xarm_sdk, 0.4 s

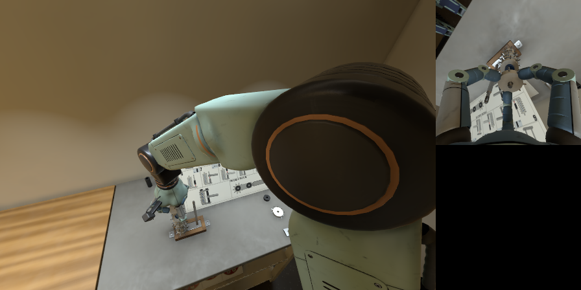R 372 226 1020, 0 0 -100, 95 31 0, 35, tips 0 -22 131, 24 12 132, -24 12 131. Base. Camera 54 184 1534, 74 -24 -63, -30 -95 0
arm.set_servo_cartesian([372.1, 225.6, 1019.6, -179.8, 0.0, 108.1])
arm.set_gripper_position(208)
arm.move_thumb(0.0, -22.3, 131.4)
arm.move_index(24.0, 12.1, 131.7)
arm.move_middle(-24.1, 11.9, 131.4)
base.move(0.0, 0.0, 0.0)

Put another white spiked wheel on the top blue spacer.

arm.set_servo_cartesian([371.9, 225.5, 1004.2, -179.8, 0.0, 108.1])
arm.set_gripper_position(121)
arm.move_thumb(0.0, -21.3, 130.4)
arm.move_index(20.4, 11.1, 130.2)
arm.move_middle(-20.6, 10.9, 130.4)
base.move(-0.1, 0.1, 0.0)
